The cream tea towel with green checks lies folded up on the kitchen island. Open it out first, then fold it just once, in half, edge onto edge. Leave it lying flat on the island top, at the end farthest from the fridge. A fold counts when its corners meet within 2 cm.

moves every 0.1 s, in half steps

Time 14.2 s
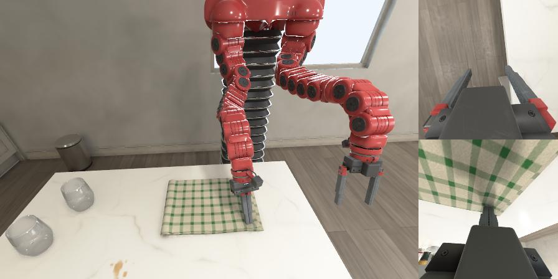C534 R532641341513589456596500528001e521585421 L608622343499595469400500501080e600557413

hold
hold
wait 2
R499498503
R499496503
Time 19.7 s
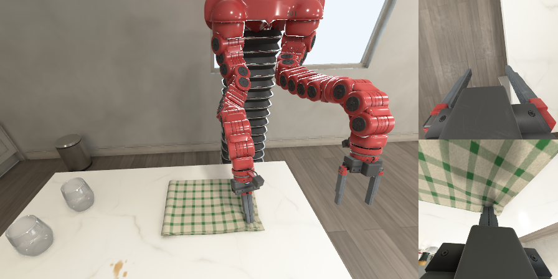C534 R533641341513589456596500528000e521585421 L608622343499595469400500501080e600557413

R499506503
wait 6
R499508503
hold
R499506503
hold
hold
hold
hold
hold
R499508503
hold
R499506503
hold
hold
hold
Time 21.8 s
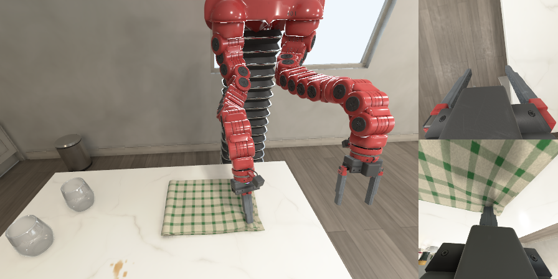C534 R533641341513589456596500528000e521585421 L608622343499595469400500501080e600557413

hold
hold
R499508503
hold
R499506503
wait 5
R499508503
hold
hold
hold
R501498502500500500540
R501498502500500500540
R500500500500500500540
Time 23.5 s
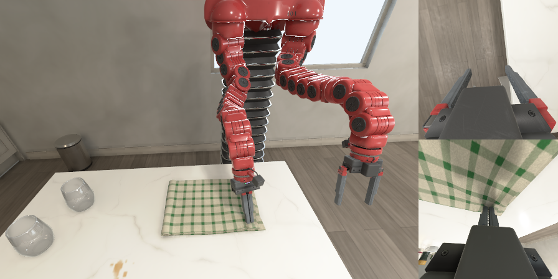C534 R533641341513589456596500528009e521585421 L608622343499595469400500501080e600557413

R501500502500500500533
hold
hold
R499498503
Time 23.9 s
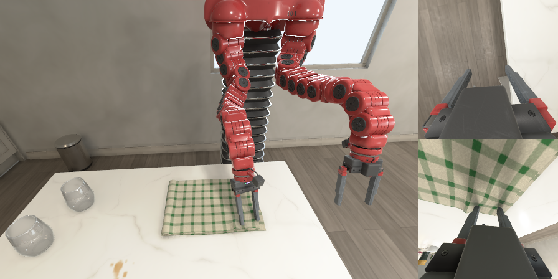C534 R533641341513589456596500528041e521585421 L608622343499595469400500501080e600557413

R499494503502500499500
R496492502504502500500
R493490499509506501500
R490494498510506502500
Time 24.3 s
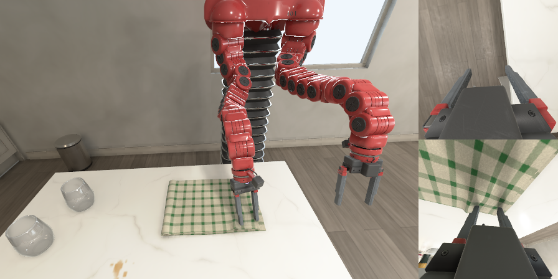C534 R532640341512590459596500526042e522583420 L608622343499595469400500501080e600557413

R492502497510506502500
R494508500508504503500
R499506503
hold
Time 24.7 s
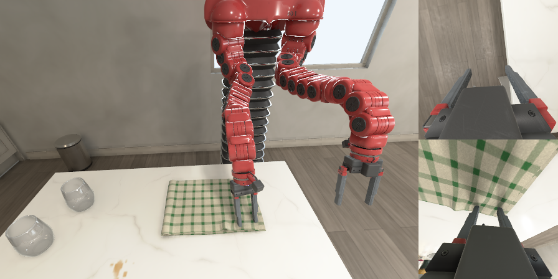C534 R531641340510592462597500524042e526579416 L608622343499595469400500501080e600557413

hold
hold
hold
R501502502
R501504502
hold
R499504503
R499506503
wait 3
R499504503502500499500
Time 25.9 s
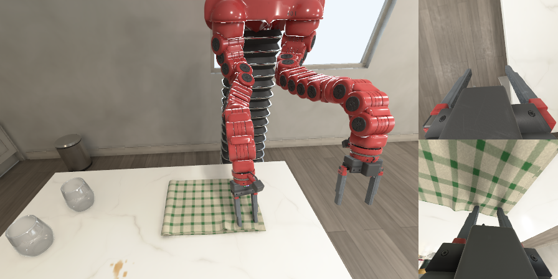C534 R531641340509592462597500524042e526580416 L608622343499595469400500501080e600557413

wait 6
R499506503
hold
hold
R499506503500500500495
hold
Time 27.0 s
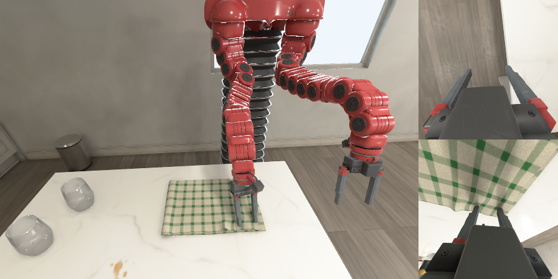C534 R531641340510592463597500525042e526579416 L608622343499595469400500501080e600557413

hold
R502504504500500500495
R502504504
R502506504502500499495
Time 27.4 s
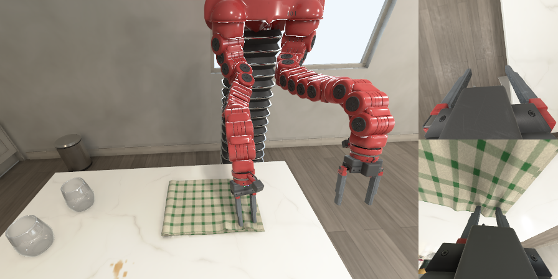C534 R531641340510592462597500525034e526580416 L608622343499595469400500501080e600557413

hold
R501504502502502499495
hold
R501506502500500500495
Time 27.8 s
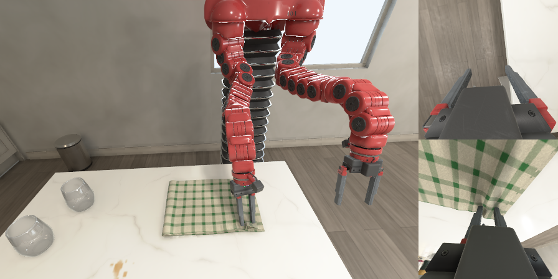C534 R531641340510592463597499524026e526579416 L608622343499595469400500501080e600557413

hold
R499504503500500500495
hold
R499506503500500500495
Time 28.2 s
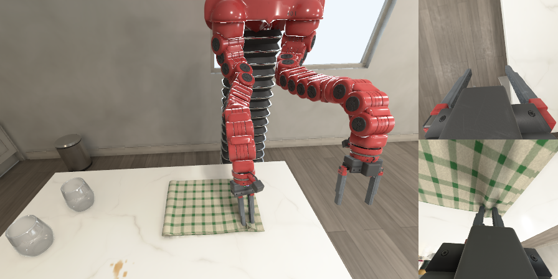C534 R531641340510592463597500524018e526579416 L608622343499595469400500501080e600557413

hold
R499504503500500500496
hold
R499506503500500500497
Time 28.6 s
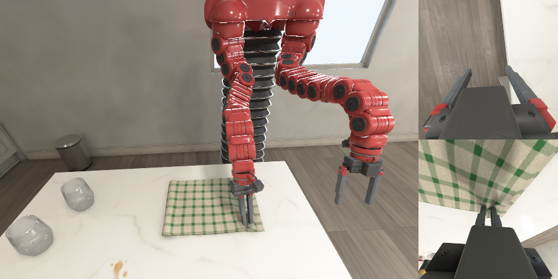C534 R531641340510592462597500524011e526579416 L608622343499595469400500501080e600557413

hold
R499504503500500500497
hold
hold
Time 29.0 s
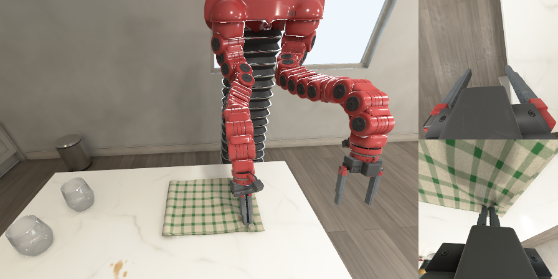C534 R531641340510592462597500524006e526580416 L608622343499595469400500501080e600557413

R500504500502500499497
hold
R501502502
R501500502
R501500502500500500497
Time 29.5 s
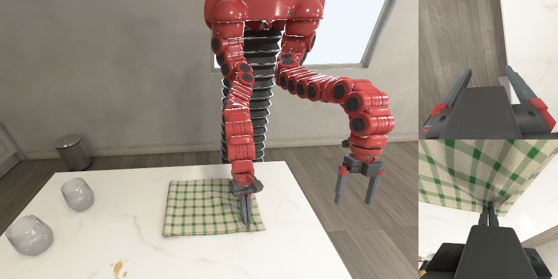C534 R531641340510592463597499524002e526579416 L608622343499595469400500501080e600557413

hold
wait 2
R501498502
Re493510494
Re487518495
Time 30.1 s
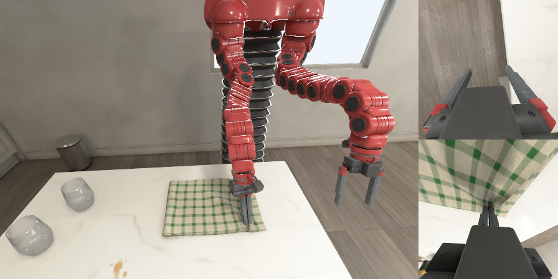C534 R531641340510592463597500525002e526579416 L608622343499595469400500501080e600557413

Re482526492
hold
Re489520494
hold
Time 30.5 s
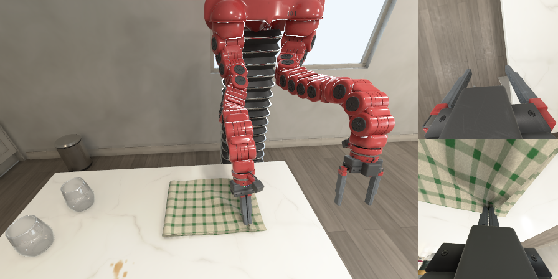C534 R531641340510592463597500525002e523583415 L608622343499595469400500501080e600557413

Re497518493 Le502498495
hold
hold
Re507508495
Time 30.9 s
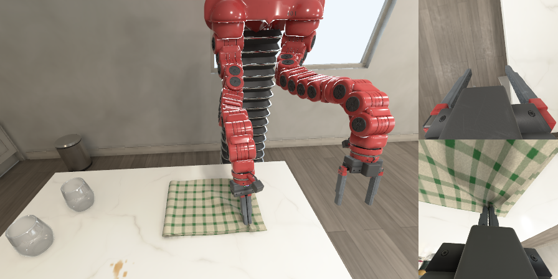C534 R531641340510592463597499525002e522586415 L608622343499595469400500501080e600557413

Re508508494
Re511508495
Re513506495
Re516504496
Re516500496
Re516496498
Re508508494
Re508508494
Re510476498
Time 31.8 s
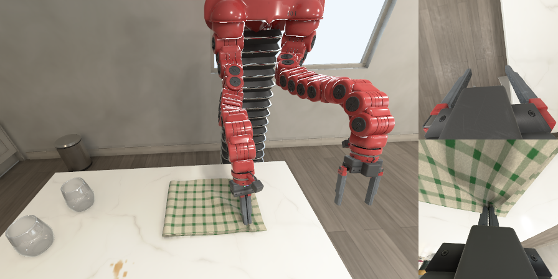C534 R531641340510592463597499524002e522586415 L608622343499595469400500501080e600558413

Re505502496
R500480506494498500500e512480514 Le500498496
R497458514486496497500 L501498502
R484432530486496497500
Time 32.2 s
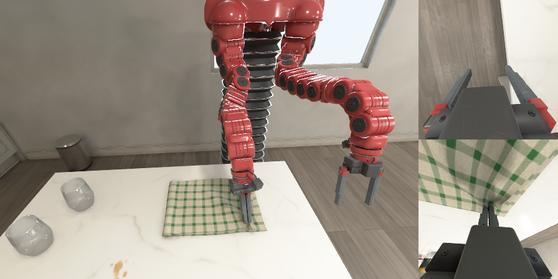C534 R531640341511592461597499525002e521584418 L608622342499595469400500501080e600558413

R466418549490500498500 L500496506
R445426562497504499500
R430438570499508498500e529546512 L500500504
R419460575502512499500 Le503498497
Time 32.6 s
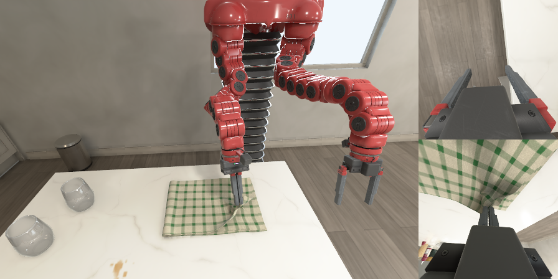C534 R522627350510589456597501524002e508579427 L608622343500595469400500501080e600558413

R411482583499514498500e462596522 L503500501
R406510587497516499500e460626534
R407534593496522502500e475652543 L500500504
R386558612497526503500e467670561
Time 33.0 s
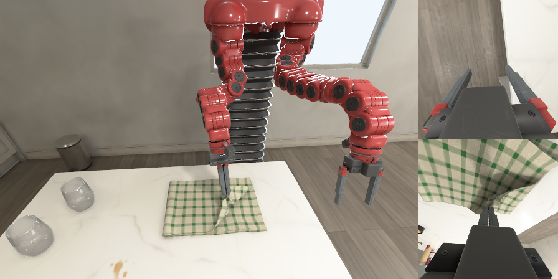C534 R513625357511591460597499524002e499577432 L608622343500595469400500501080e600558413

R374580624497530503500e464684580 L499498503
R413566599e504682552 Le504498498
R470526554491524504500e555658512 Le504496498
Re576638495 Le504490498
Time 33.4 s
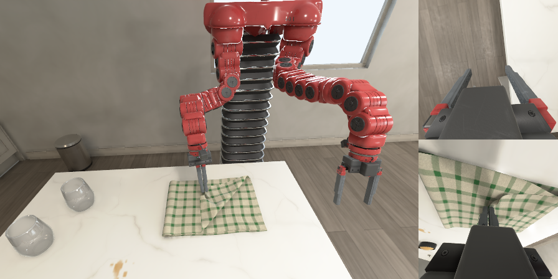C534 R495637370511592463598496520002e484584443 L608622343500595469400500501080e599558413

Re580634490 L507500501e506494500
Re583632487 Le506496500
Re585630486 L500496504e506498500
Re585630486 Le506498500
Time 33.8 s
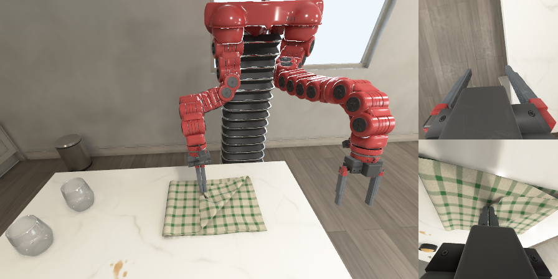C534 R495638371511593464598496520002e483585444 L608622342499595469400500501080e599558413

Re584630484 Le506498500
Le506498500
hold
hold
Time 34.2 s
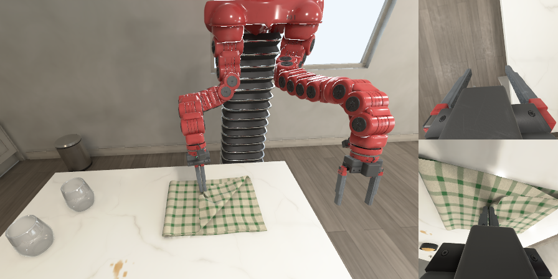C534 R494637371512592463598495520002e482584446 L608622342499595469400500501080e600557413

R511496515489522509530e592634477
Re593634474
Re593634474
R512494512e594634476
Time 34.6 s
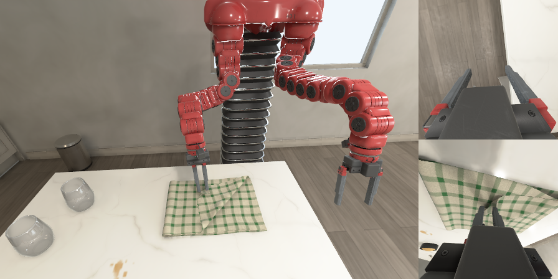C534 R494638371512592463598495520026e482584446 L608622342499595469400500501080e600558413

Re594634476
Re594634476
Re594634476
Re594634476
R516484513e601630471
R522462512489524511500e601628473
R535438505488526512500
R552418496486528512500
R574404476482526514500
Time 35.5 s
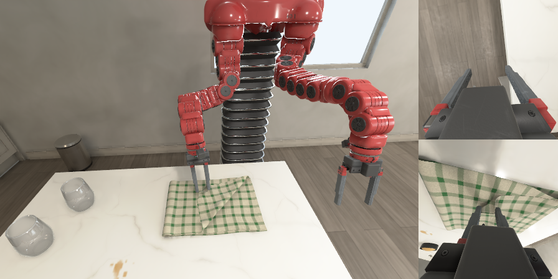C534 R494638371512592463598495520032e482584446 L608622343499595469400500501080e600558413

R599392446480522515500
R624384414476518514500e698580387
R649384388474514515500 Le504498498
R647422396474510511500e740580385
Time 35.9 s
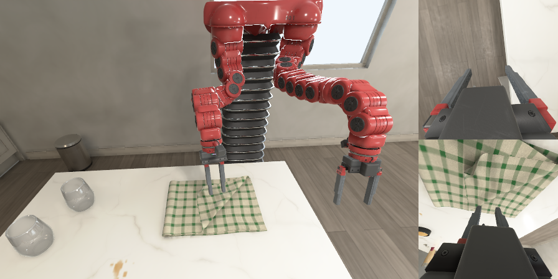C534 R510624356509591460598500522032e496578433 L608622342499595469400500501080e600559413

R596480430477510507500 Le504490498
R570514445480504504500e582506483
R553524445484500502500e556524479
R544536456491496504500e538562456
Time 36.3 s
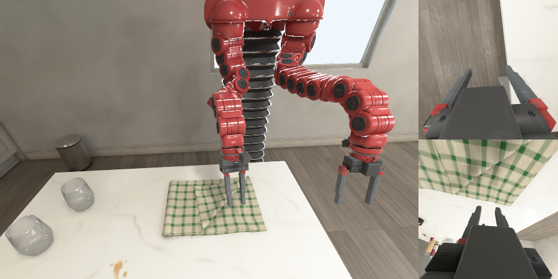C534 R523626345506588452598504521032e512576427 L608621343499595469400500501080e600556413

R529528471e619536468 L501502502
Re606510484
R503494492e602488496 L503498501
Re602482501
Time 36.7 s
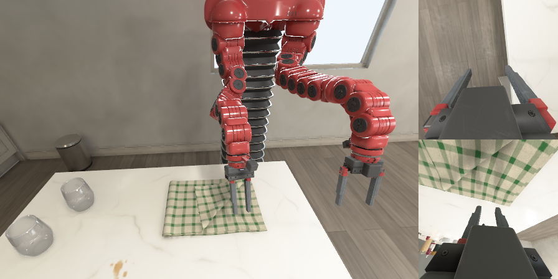C534 R525629342506587452597505522032e515583422 L609622342499595469400500501080e600557413

R501498502e602480501 L498496505
Re604480500
Re604480500
R504500498e604480500
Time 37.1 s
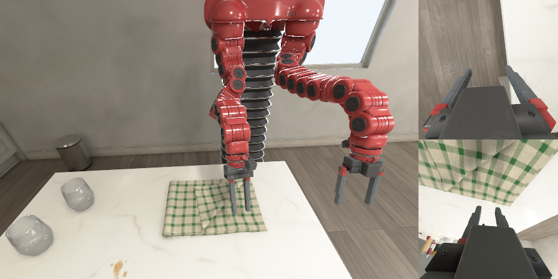C534 R525629342507587451597505522032e514583423 L608622342499595469400500501080e600557413

R503496501 L501498502
hold
R505504502503500501510
R513510501504502500500e534478492
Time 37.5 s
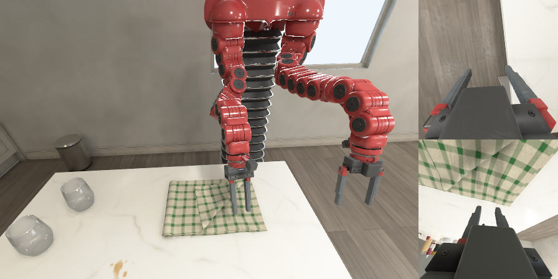C534 R526629342506587452597505522032e515583423 L608622342499595469400500501080e600557413

R524516496506502500500e551472487
R531520496508504499500e560474484 L502498504
R533532497511502500500
R534544494513500499500
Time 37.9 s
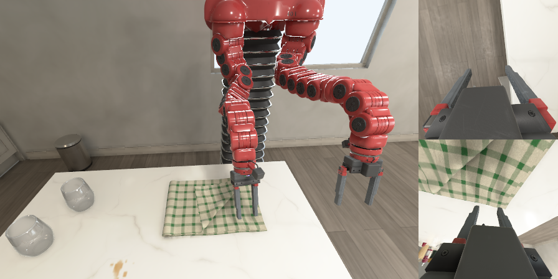C534 R531634341507590457598503521042e523579420 L608622342499595469400500501080e600557413

R528542495510496498500e557482470 L499498503
R517536499510494498500
R506520504506494498500
L500496504
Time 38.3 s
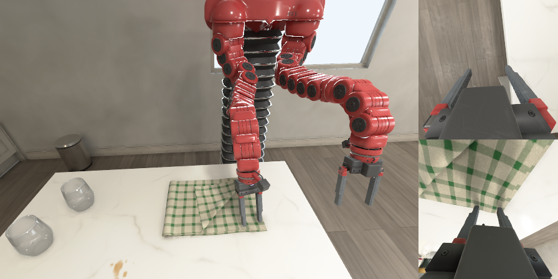C534 R534640340510592462597500525042e530577416 L608622342499595469400500501080e600557413

R498502505
hold
L502498504
hold
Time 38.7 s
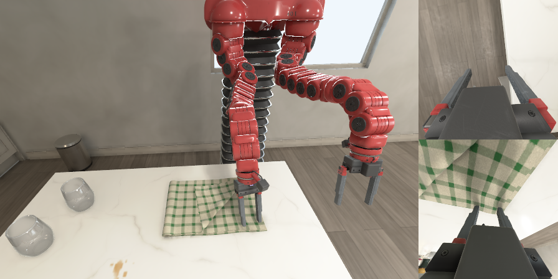C534 R534640340510592462597500525042e530577416 L608622343499595469400500501080e600557413

R499500503
R499502503
R499502503
R502502504
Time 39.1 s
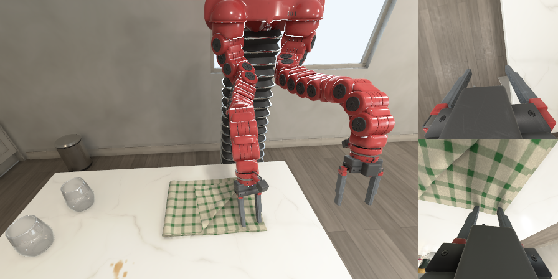C534 R534641340510592462597500525042e530577416 L608622343499595469400500501080e600557413

R502502504
R502504504
R502506504
R500506504
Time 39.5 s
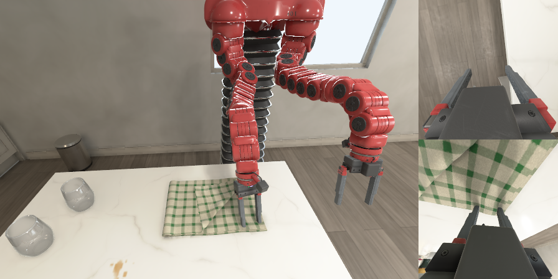C534 R534641340510592462597500525042e530578416 L608622343499595469400500501080e600557413

hold
hold
R502506504501500502495
hold
hold
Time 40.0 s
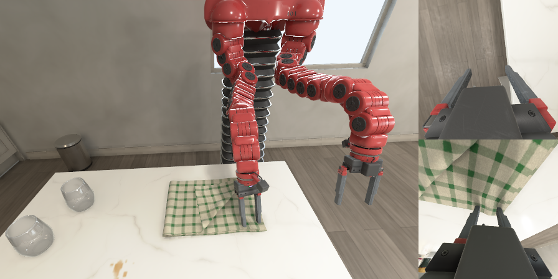C534 R534641340509592461597501525037e530578416 L608622343499595469400500501080e600557413

R499506503502500499495
hold
R497504503502500499495
hold
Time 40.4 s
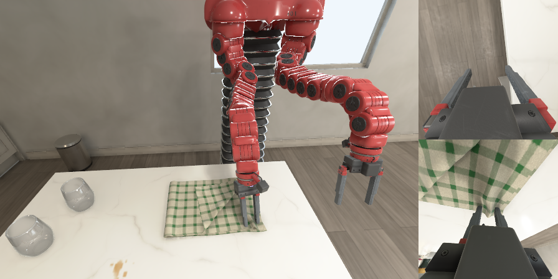C534 R534642340510592462597500525028e530577416 L608622343499595469400500501080e600557413

R500506504500500500495
hold
R502504504500500500495
hold
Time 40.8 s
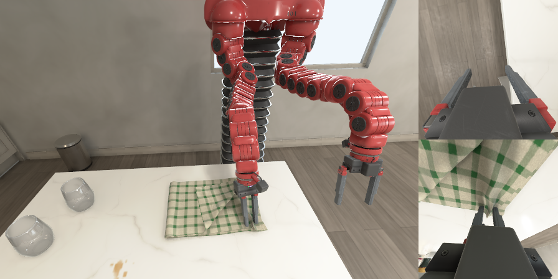C534 R534642340510592461597500525020e530578416 L608622343499595469400500501080e600557413

R502506504503500501495
hold
R502506504502500499495
R502504504
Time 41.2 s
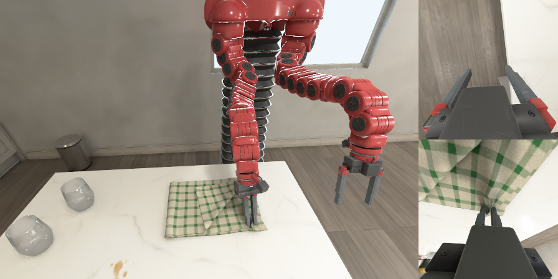C534 R534642340509592462597500525011e530577416 L608622343499595469400500501080e600557413

R500504504500500500497
hold
R500506504500500500497
hold
